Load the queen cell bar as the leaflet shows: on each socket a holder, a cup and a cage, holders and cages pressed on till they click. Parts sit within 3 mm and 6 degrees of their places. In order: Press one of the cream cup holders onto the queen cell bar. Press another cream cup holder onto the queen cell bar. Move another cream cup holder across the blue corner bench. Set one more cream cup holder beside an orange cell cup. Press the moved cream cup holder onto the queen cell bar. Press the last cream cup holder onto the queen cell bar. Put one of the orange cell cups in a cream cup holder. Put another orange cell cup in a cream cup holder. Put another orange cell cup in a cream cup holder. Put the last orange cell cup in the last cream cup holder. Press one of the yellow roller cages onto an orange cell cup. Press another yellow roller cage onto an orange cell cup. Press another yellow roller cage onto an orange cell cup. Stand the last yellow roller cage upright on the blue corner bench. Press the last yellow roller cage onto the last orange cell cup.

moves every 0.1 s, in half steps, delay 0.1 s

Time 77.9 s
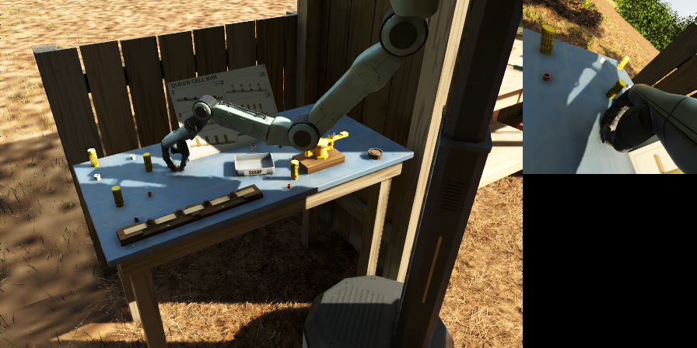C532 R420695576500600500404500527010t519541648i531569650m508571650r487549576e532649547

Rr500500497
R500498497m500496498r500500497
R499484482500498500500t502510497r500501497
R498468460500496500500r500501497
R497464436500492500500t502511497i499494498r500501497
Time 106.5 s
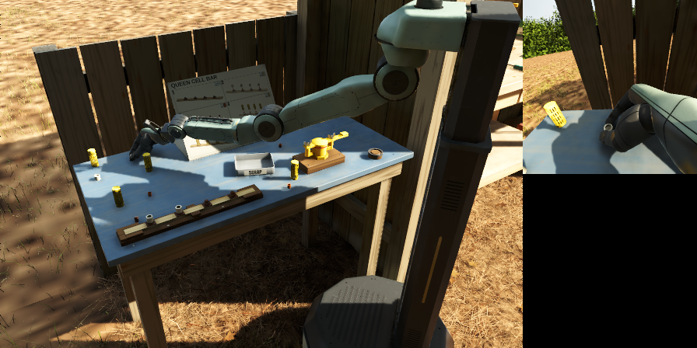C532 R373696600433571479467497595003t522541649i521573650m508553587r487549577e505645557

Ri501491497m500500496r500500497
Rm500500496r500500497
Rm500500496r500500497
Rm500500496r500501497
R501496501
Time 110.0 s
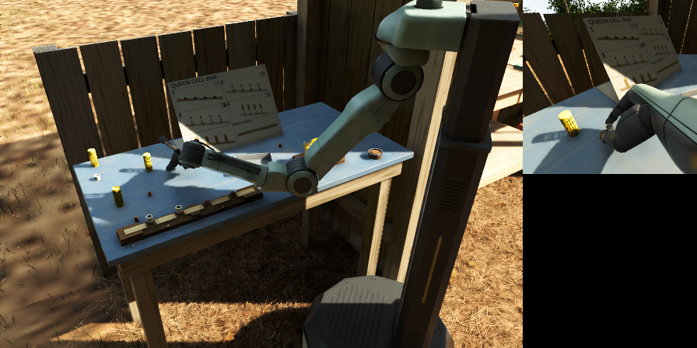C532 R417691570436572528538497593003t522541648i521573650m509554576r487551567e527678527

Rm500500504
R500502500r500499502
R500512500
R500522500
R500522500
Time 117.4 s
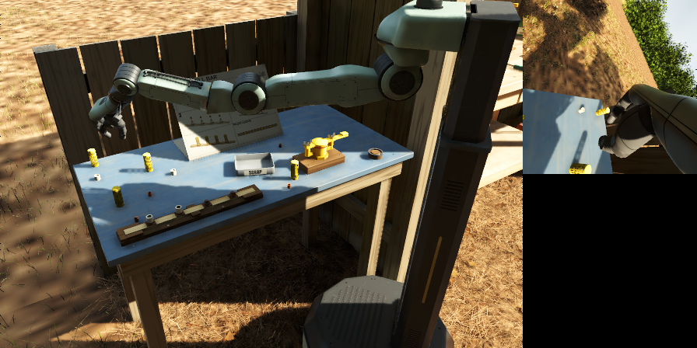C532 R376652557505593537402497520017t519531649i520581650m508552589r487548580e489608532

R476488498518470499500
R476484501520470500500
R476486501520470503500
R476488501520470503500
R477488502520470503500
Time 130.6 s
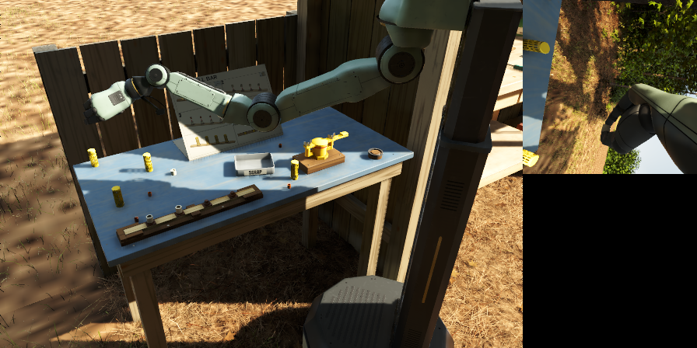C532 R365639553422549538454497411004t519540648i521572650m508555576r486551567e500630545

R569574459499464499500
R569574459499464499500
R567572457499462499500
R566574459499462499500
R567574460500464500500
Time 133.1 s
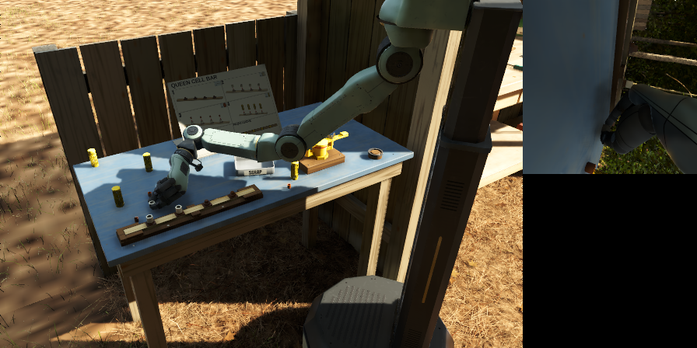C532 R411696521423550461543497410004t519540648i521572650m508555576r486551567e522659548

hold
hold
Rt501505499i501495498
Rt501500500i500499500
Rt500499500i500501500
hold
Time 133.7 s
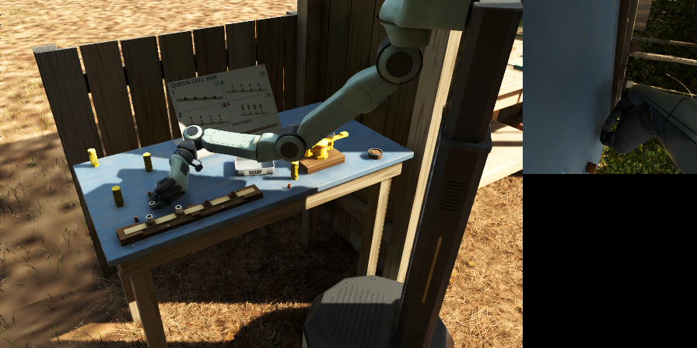C532 R411696521423550461543497410006t520539648i521573650m508555576r486551567e522659548

Rt500499500i500501500
Rt500499500i500501500
Rt500495500i499505500m500500501r500500501
Rt500493500i499507500m500501504r500498505
Rt500495500m500498508r501499506
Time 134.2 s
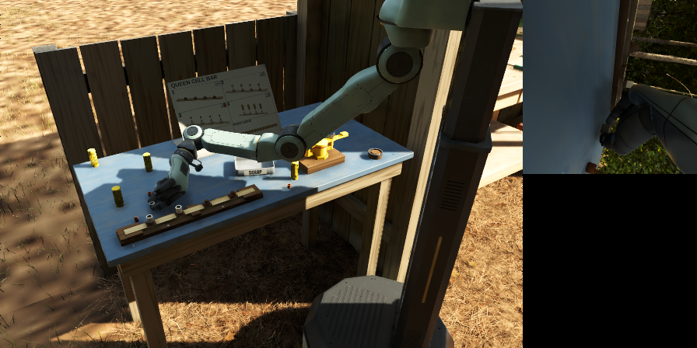C532 R411696521423550461543497410011t520535648i521577650m508554576r486551568e522659548

Rm500498509r501499506
Rm500498507r500499507
Rm500501504r500499506
Rm500500503r500499504
hold
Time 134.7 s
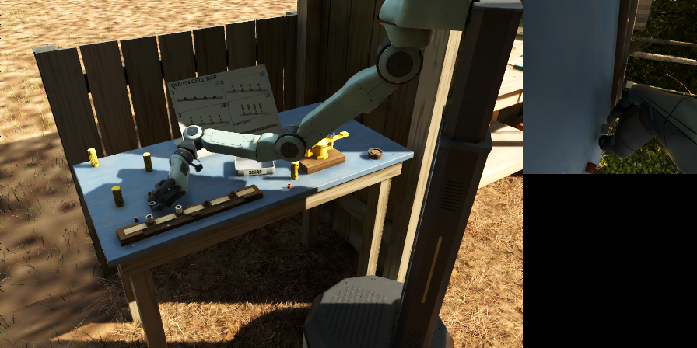C532 R411696521423550461543497410017t519531648i520582650m508553587r486549578e522659548

Rm499500502
Rr500500501
hold
R500492500m500500501
R500482500
R500466500
R500450500
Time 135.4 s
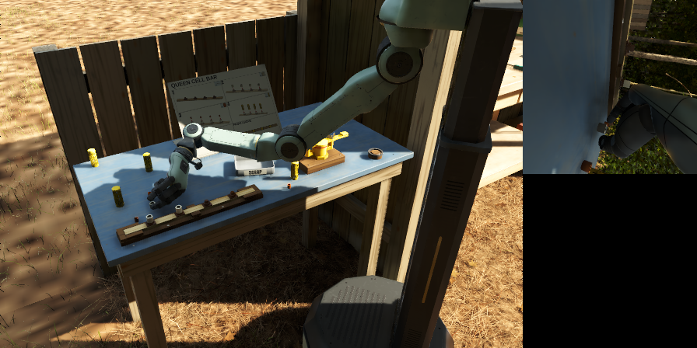C532 R411693521423550461543497410016t519531648i520582650m508553589r487549580e522659548

R500452500
R500476500
hold
hold
R500476500
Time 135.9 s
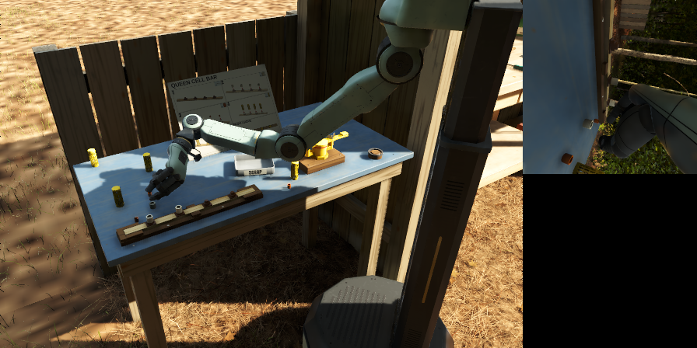C532 R411686521423550461543497410016t519531648i520582650m508553589r487549580e522659548

R500450500
R500438500
R501440499
R500462500
R500488500
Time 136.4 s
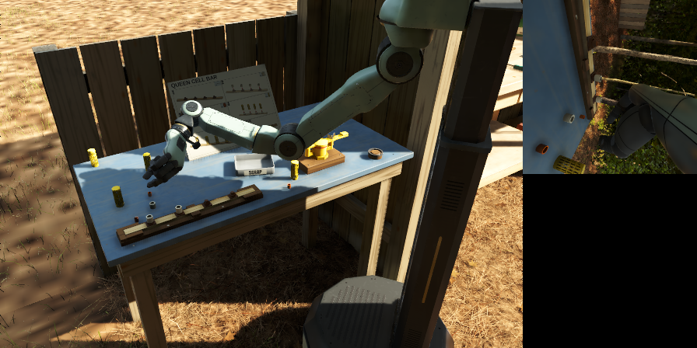C532 R411672521423550461543497410016t519531648i520582650m508553589r487549580e521658548

R500500500499500501500
hold
hold
Rt500495501i500506501m500500505
Rt500482503i501519503m499506527
Rt500467501i505532501m498533551
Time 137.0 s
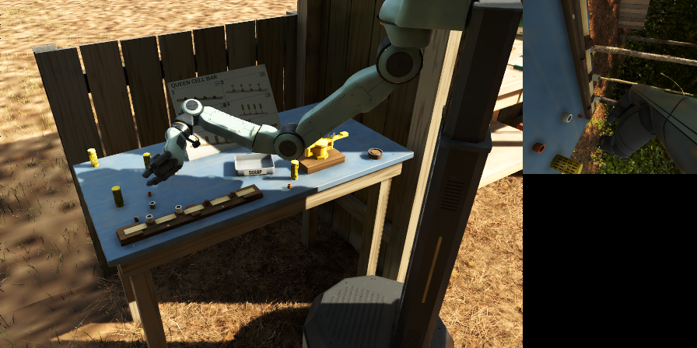C532 R411672521422550461543497410018t519531649i520583651m508552590r487549580e521658548

Rt500463498i509534498m498559552
Rt500472496i509524496m501560532
Ri506513497m503543510
Rm502521501
hold
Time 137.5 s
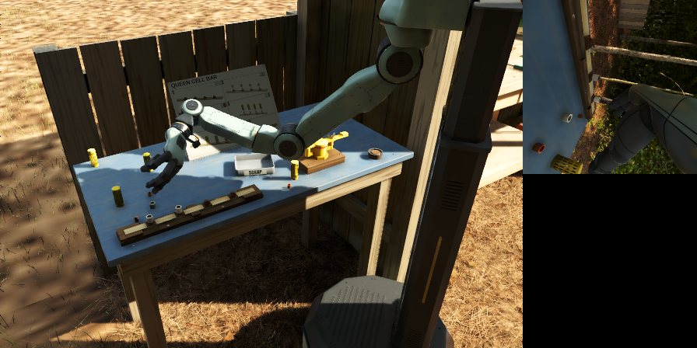C532 R411672521422550461543497410111t519488648i530622650m507616650r487549580e521658548

hold
R501500510504512490500t500507501i500499500m500499499
R501502521509524480500t500510502i500495501m500495500
R504504530510526476500t500512501i500492501m500492500
R505506537507526476500t500512500i500490500m500490500
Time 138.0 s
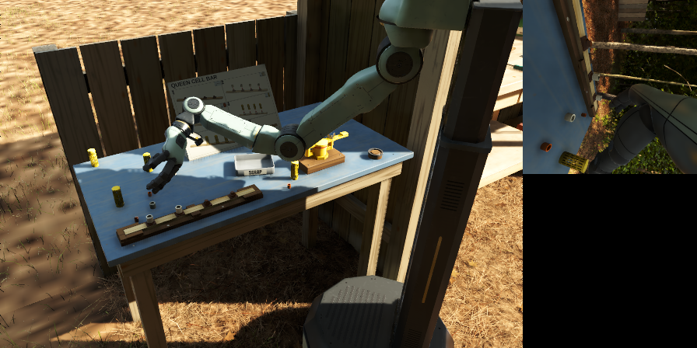C532 R411673524423556470535497406111t519493648i531623650m508623650r487549580e522659547

R504506541507528476500t500511500i500490500m500489500
R502506542506528475500t500510500i500490500m500489500
R501506541505526476500t500510500i500490500m500489500
R501506541503526477500t500511500i500489500m500489500
R501508541502528476500t500512500i500489500m500489500
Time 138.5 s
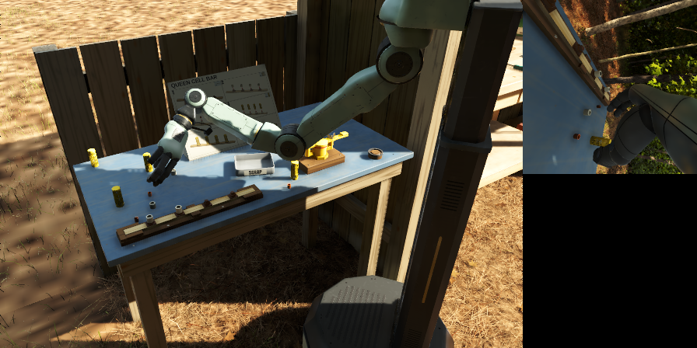C532 R412675536434575492509498400078t519510649i530607650m508607650r487549580e521658548

R502508542500528475500t500510500i500489500m500489500
R502508542500526475500t500509500i500489500m501489500
R501508544498526475500t500508500i500489500m501489500
R499508542496528476500t500499500i500499500m500499500
R499508542496528476500t500504499i500497499m500497499r500500498
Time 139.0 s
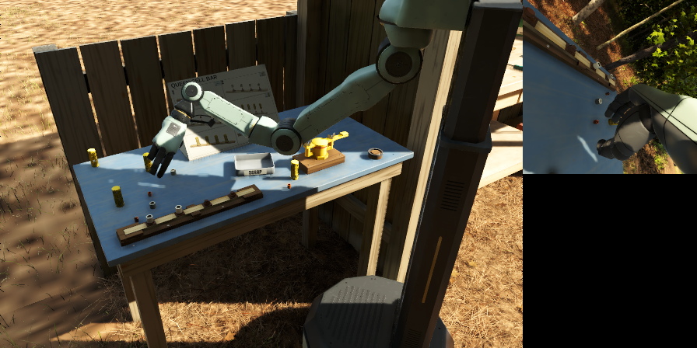C532 R413678548454589507482498402046t519525649i530589650m508589650r487549580e518654551

R501510544493526476500t500499500i500497500m500497500r500499500
R502510545493526476500t500499500i500499500m500499500
R501512544492526477500t500502500i500498500m500498500r500500499
R501512544490528479500t500501500r500501500
R501512544490528479500t500501500i500499500m500499500
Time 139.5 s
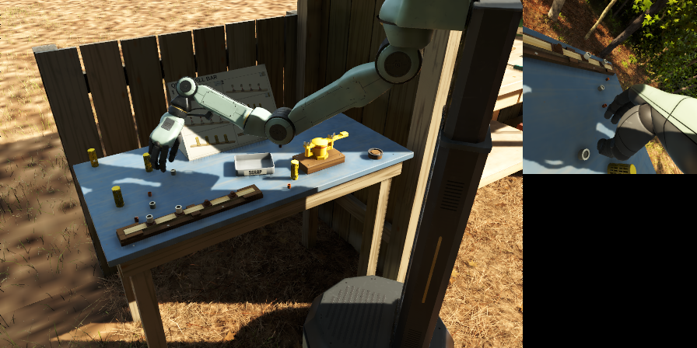C532 R414682560478597509457499410043t519525648i531587650m508587650r487548579e514647557

R499514542490526479500t500504500i500497500m500498500r500500499
R499514534489524483500t501508499i500496499m500496499r500500496
R500512523489520486500t500500501i500499500m500499500r500500501
R500508511494512491500t500498500r500500502
R499502504499506496500
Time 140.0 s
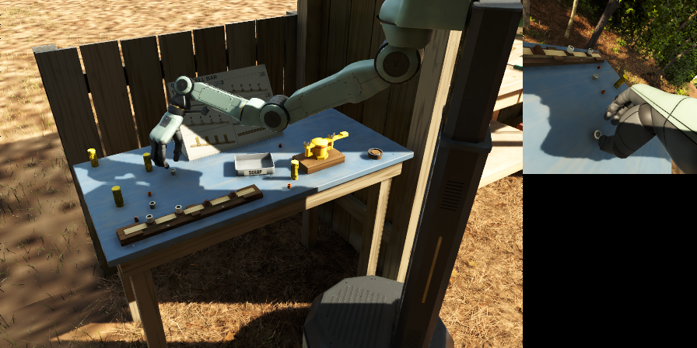C532 R416686570498600501437500422032t520531648i530583649m508583649r487549577e510639563

hold
hold
hold
R506510500t500503500i500497500m500497500
R508522500t500504500i500496500m500495500
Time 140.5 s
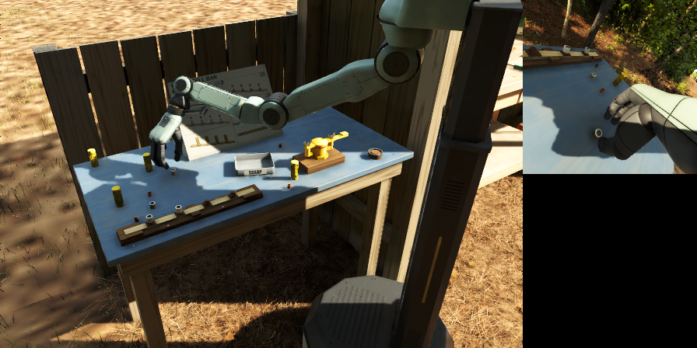C532 R416686571500600500435501424037t519528648i530584650m508584650r487549580e510638563

R508530500t500504500i500496500m500496500
R504532501t500501500i500499500m500499500
R501528501t500505499i500498499m500498499r500500498
R500522500t500501500i500499500m500499500r500499500
Rt500502500i500499500m500498500r500499500
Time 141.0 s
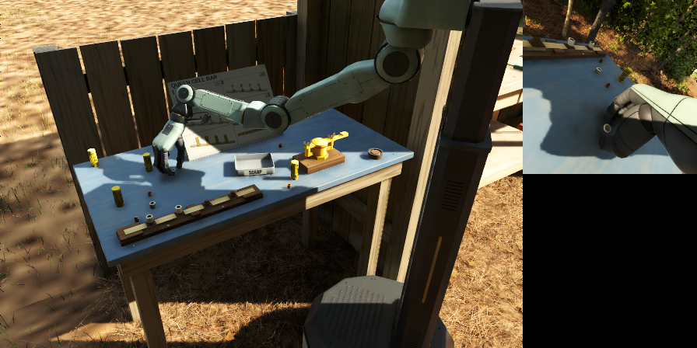C532 R417694571500600500435501424027t520533648i530579649m508580649r487549579e511640563

Rt500505499i500497500m500497499r500500498
R500500500t500501500i500499500m500499500r500501501
Rt500502501i500496501m500496501
Rt500501501m500497501r500500502
Ri500495500m500496500
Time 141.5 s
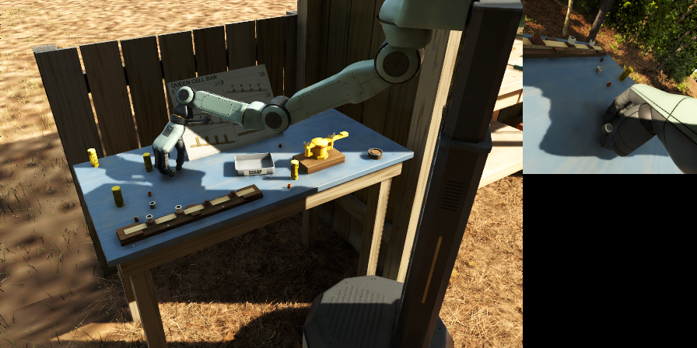C532 R417695571500600500435501424022t520535648i531577650m508576650r487549580e512641563

Rt500504500i500493499m500495500
Rt500504500i500493499m500495500
Rt500504500i500495500m500495500
Rt500499500i500501500m500498500
Rt500505499i500499500m500498499r500500499
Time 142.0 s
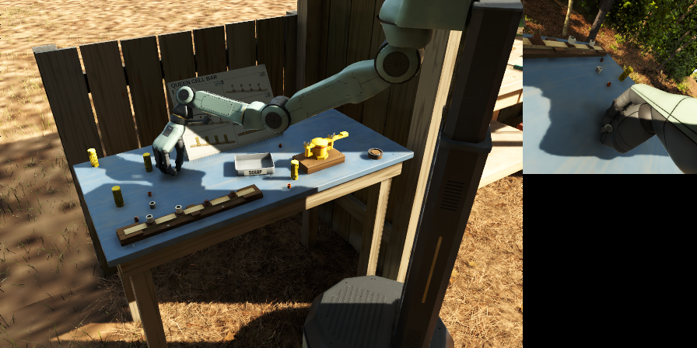C532 R417695571500600500435501424012t520538649i531569650m508570650r487548580e512641563

Rt501510497i499497498m500496498r500500496
hold
Rt500507498i499497499m500497499r500500496
Rt500507498i499496499m499496498r500500497
Rr500500497
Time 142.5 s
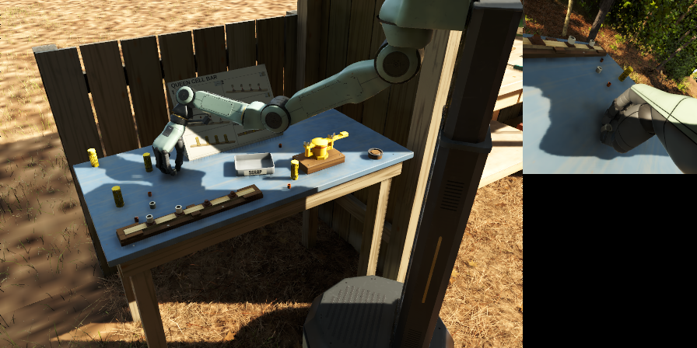C532 R417695571500600500435501424010t520540648i530570650m509570650r487548575e512641563

Rr500500497
R503496497r500501497
R512482483
R520468466499504501500m500497499r500501497
R529464455500508500500t500508498r500501497
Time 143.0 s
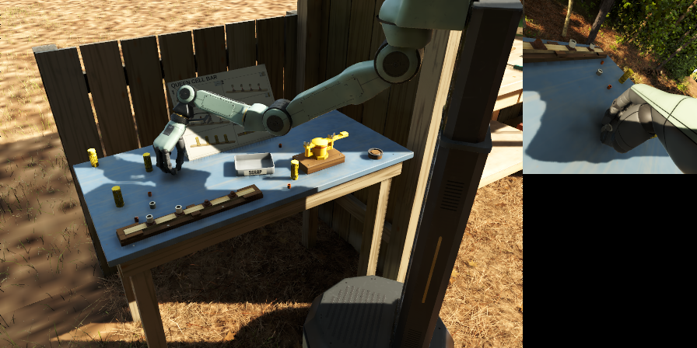C532 R419692568500600500435500424010t520540648i530570650m508569649r487549571e513643562

R535470447500510500500t500509497i500495498m500496498
R538474441500512500500t500511497i499494498m500495498r500501498
R544476433499512499500r500502499
R549474424499514499500m500494498
R552474419499516499500t501511497
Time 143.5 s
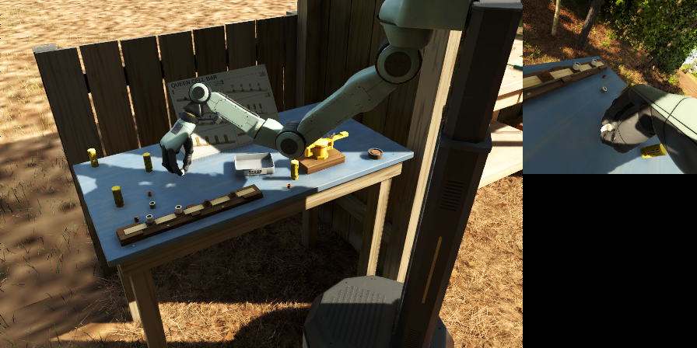C532 R429684552499600501427500432009t519541648i530569649m508570650r487552568e523658552

R554474415500516497500
R555474413500516497500
R555474413499516499500
R555476413499516499500
R555480416499514499500
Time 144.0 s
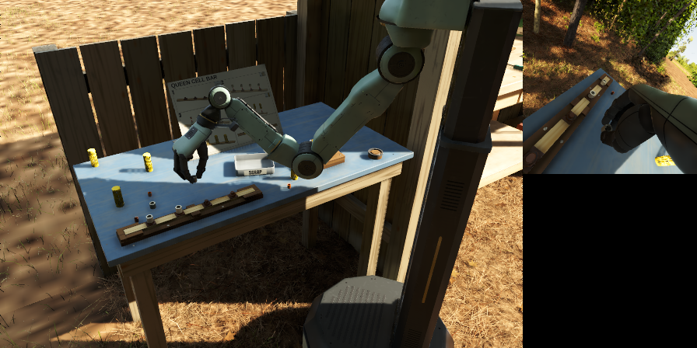C532 R444677529499600501417500445009t519541648i530569650m508569650r487552568e534670539

R545488431499514499500
R532496452500512497500
R517500472500508497500
R507504487499504499500
hold
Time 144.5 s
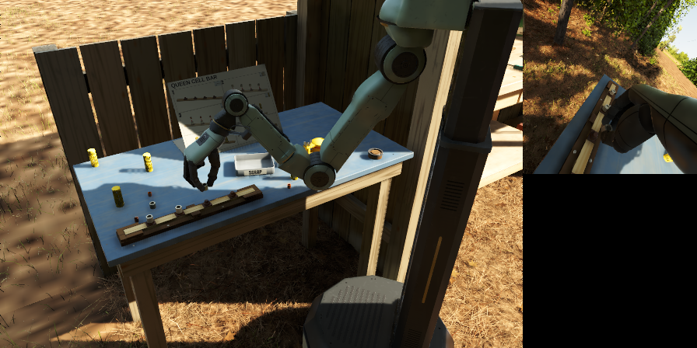C532 R453675515500600501411500454009t519541648i530569650m508569650r487552568e541675531

hold
hold
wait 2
R500524500
R500546500
R501544499
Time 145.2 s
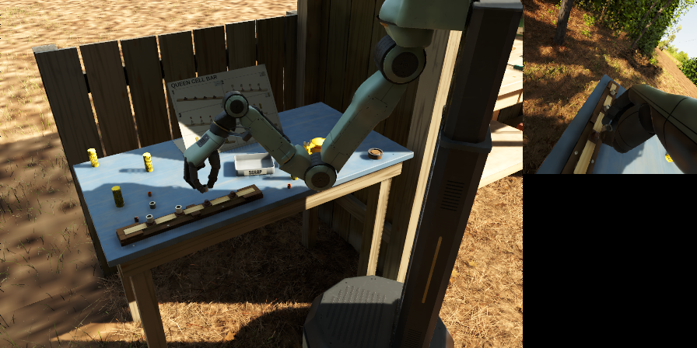C532 R453677515500600500411500454009t519541648i530569650m508569650r487552568e543676531

R501530499
R500518500t500507498i500496499m500496498
R500514500
hold
Rt501508498i499496499
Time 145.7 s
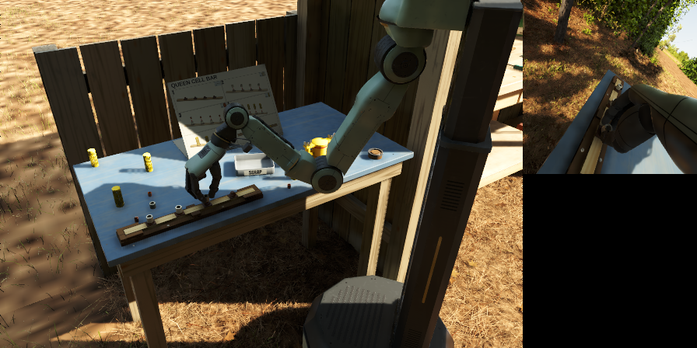C532 R453685514500600500411500454009t519541648i531569650m508569650r487552568e548678530

Rt501510497i499495498m500495498
Rt501511497
R500504500t501515496i498493498m500493497r500499500
R500508500t503525491i497488496m499488495r500499501
R500512500t504530488i497485494m499486493
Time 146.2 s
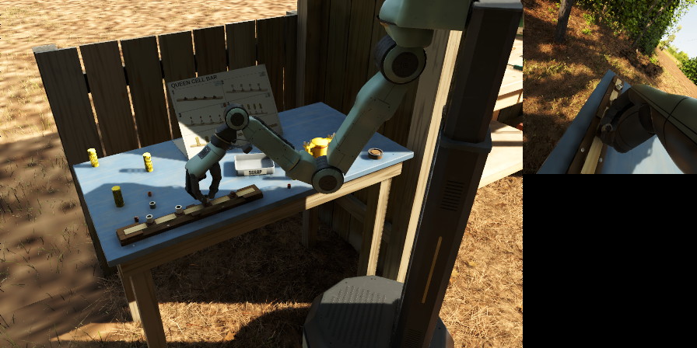C532 R453686514500600500411500454009t519541648i531569650m508569649r487552568e548678530

R500516500t504531487i497484493m499484492
R500520500r500501499
R500520500
R501520499i496485494
R501514499
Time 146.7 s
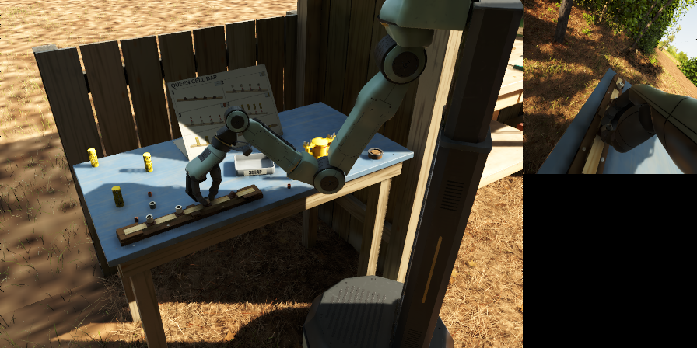C532 R453688515499600500411500454007t519542648i531568649m509569649r487552567e549679530

hold
hold
R500508500t502516495i498492497m499492496
R501502499t500501500i500499500m500499500
R501502499t500499500i500501500m500501500
R500502500
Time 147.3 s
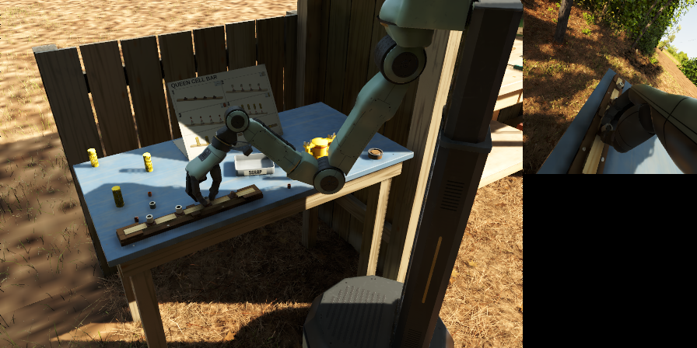C532 R453687514500600500411500454010t519540649i531569650m509570650r487552567e549679530

Rt500500499i500501500m500501500
Rt500500499i500501500m500501500
Rt500496500i500505500m500505500r500500501
Rt500492501i500510500m500510500r500498505
Rt500492501i499510500m499510500r500499506
R499496499t500499500i499502500m499502500r500499506
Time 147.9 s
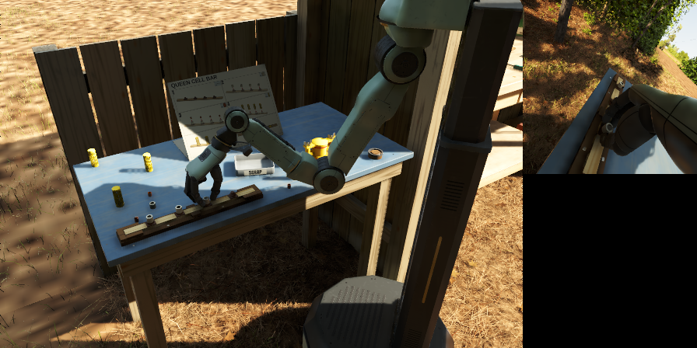C532 R454688514500600500411500454027t519533649i531579650m509580650r487551571e549679530

R492478500t500499500i500501500m499501500r500499506
R479458504500502500500t500496500i500504500m500503500r500498505
R452456508500510500500t500494500i500506500m500505500r500498505
R429464510500518500500
R416478511500520500500
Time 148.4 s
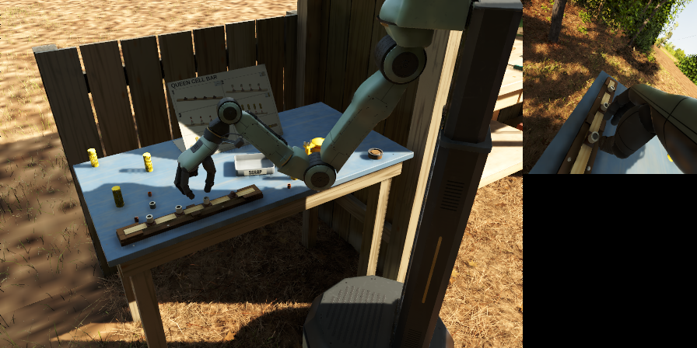C532 R446680515500600500409500459035t519529649i531584650m508584650r487549579e542675530

R411492511501522501500
R411504511501524501500
R412512513500524503500
R414520511500524503500
R418528510500524503500
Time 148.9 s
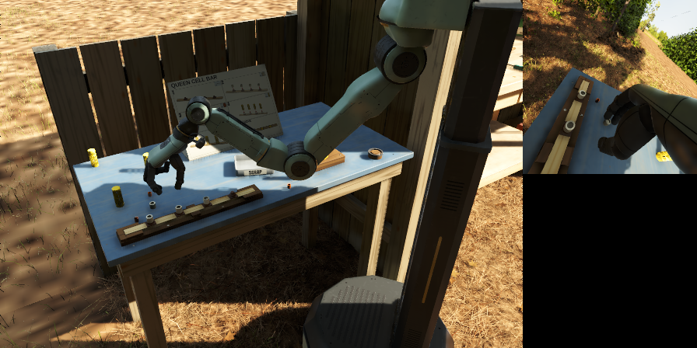C532 R422680519501600500402501480037t519528648i531585650m508584650r487548580e526665530

R439530506501522504500
R463526505501518504500
R483518503500510503500
R494510500500504503500
hold
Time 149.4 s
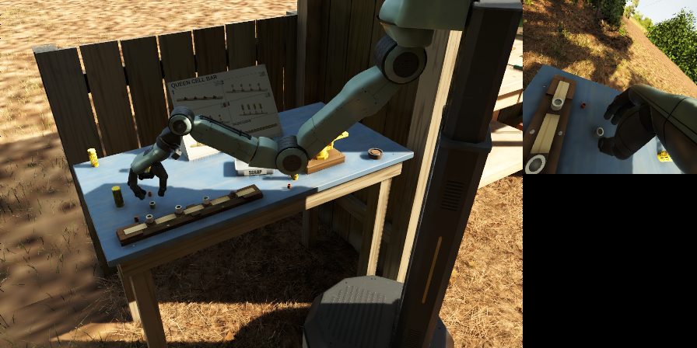C532 R409686521501600500400501495037t519528648i531585650m508584650r487548580e519659528

hold
hold
R499510499t500503500i500497500m500497500
R497522497t500505500i500495500m500495500
R497530497t500501500i501500500m501500500
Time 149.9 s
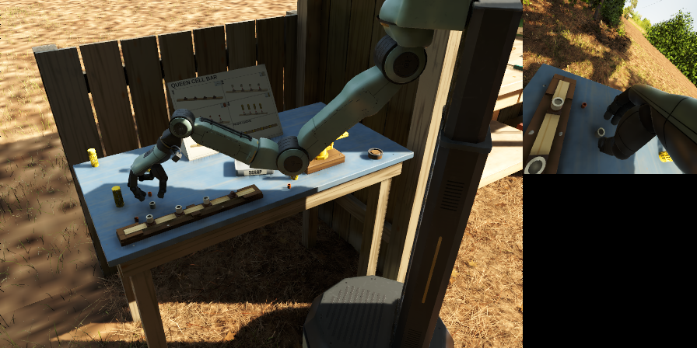C532 R409688520500600500400500495035t519529648i531583650m508583650r487548580e520660528

R499532499t501504500i500499500m500499500r500500499
R500528500t500500501i500499500m500499500r500501500
R500520500t500501500i499499500m500499500r500500499
R500510500t500506499i499496499m500496499r500500498
Rt500502500i500499500m500499500r500499500
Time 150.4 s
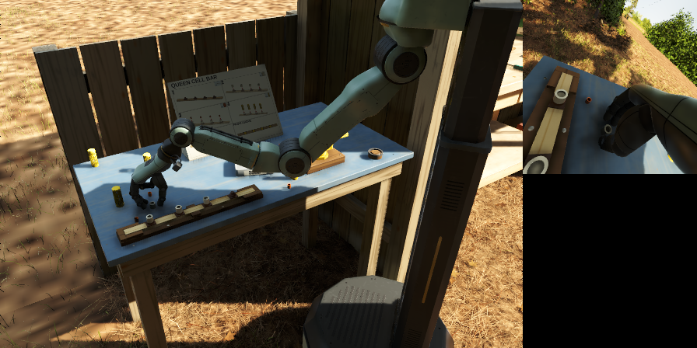C532 R409695520500600500400500495030t519532649i530581650m508581650r487549579e521661528

Rt500499500r500500501
Rt500499501m500500501
Rt500504500i500497500m500496500
Ri500495500m500495500
Rt500506500m500495500
Rt500504500i500495500m500495500
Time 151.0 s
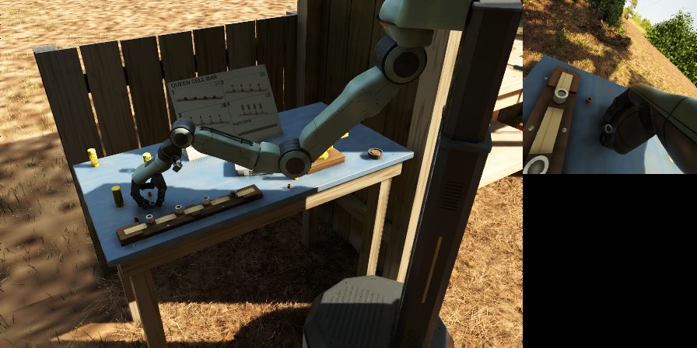C532 R409695520500600500400500495018t520538649i531576650m508575650r487549580e522661528

Rt500504500i500495500m500495500
Rt500505500i500495500m500495500
Rt500500499i500495500m500500499
Rt500502499i500499500m500498499
Rt500506498i500498499m500496498r500500499
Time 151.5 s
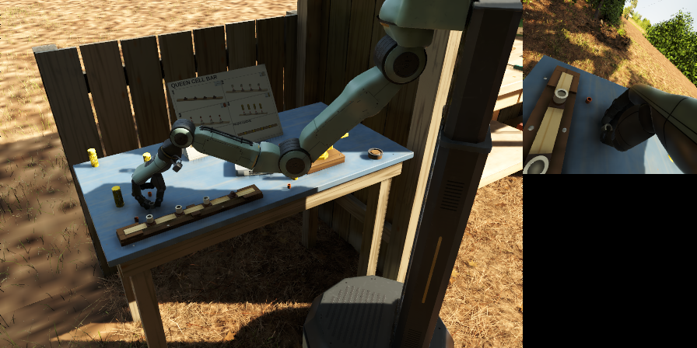C532 R409695520500600500400500495012t520540649i531570650m508572650r487549580e522661528

Rt501512497i499497498m499494498r500500496
Rt501511497
Rr500500496
Ri499496499r500500497
Rt500508498r500500497
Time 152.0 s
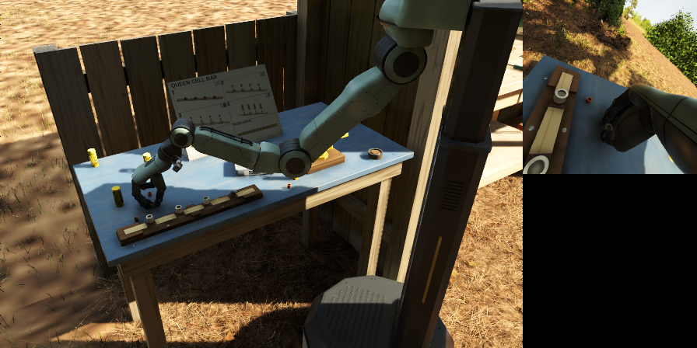C532 R409695520500600500400500495009t520542648i531571650m508571650r487549575e522661528

Rr500500497
Rr500501497
R503498500
R516482502r500501497
R531466503500502500500
